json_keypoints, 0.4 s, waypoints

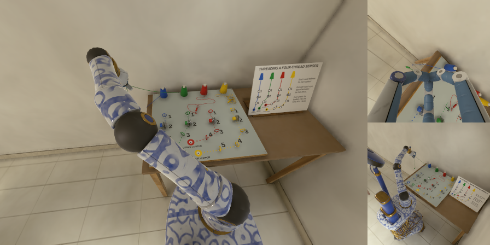R 639 378 1004, 58 1 -82, 22 -96 14, 0, tips 0 -5 135, 6 5 135, -7 4 135. Base. Head -7 51. Camera 15 143 1429, 62 -7 -78, -11 -99 0
{"arm": {"points": [569.5, 376.9, 1102.3, 636.6, 388.1, 1002.9, 641.0, 368.9, 1005.8], "thumb": [0.0, -5.3, 134.7], "index": [5.6, 4.6, 135.4], "middle": [-6.6, 3.7, 135.2]}, "base": [0.0, 0.0, 0.000], "head": [-0.115, 0.897]}

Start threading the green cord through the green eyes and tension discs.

{"arm": {"points": [568.1, 379.1, 1094.2, 633.8, 390.0, 993.8, 638.3, 370.5, 996.7], "thumb": [0.0, 2.0, 129.6], "index": [-2.8, -1.4, 128.7], "middle": [2.3, -1.5, 128.7]}, "base": [0.0, 0.2, 0.000]}
